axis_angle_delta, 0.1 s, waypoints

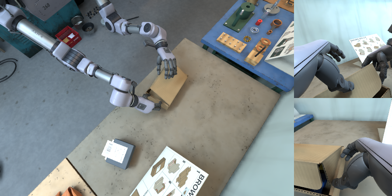R 718 -76 87, -1 63 -77, 99 -7 -7, 61, tips 15 8 124, 24 84 125, 5 84 125, -11 40 66, -27 38 59. L 695 42 175, 36 -64 -68, -75 24 -62, 69, tips 15 -5 124, 24 -89 126, 5 -89 125, -15 -89 122, -37 -88 110. Base. Camera 866 -289 802, -24 26 -93, 81 58 -5

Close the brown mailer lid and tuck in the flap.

right position: -0.3 0.1 -0.8; rotation: -0.72 -0.05 0.69 0.8; gripper: 5.8; thumb: -0.6 0.2 0.0; index: 0.0 0.0 0.0; middle: 0.0 -0.1 0.0; ring: 0.0 0.0 0.0; little: 0.0 0.1 0.0
left position: 0.2 -0.1 0.3; rotation: -0.94 -0.32 -0.07 0.2; gripper: 6.6; thumb: -0.2 -0.3 0.0; index: 0.0 0.0 0.0; middle: 0.0 0.0 0.0; ring: 0.0 0.0 0.0; little: 0.0 -0.2 0.0
base: 0.0 0.0 0.0
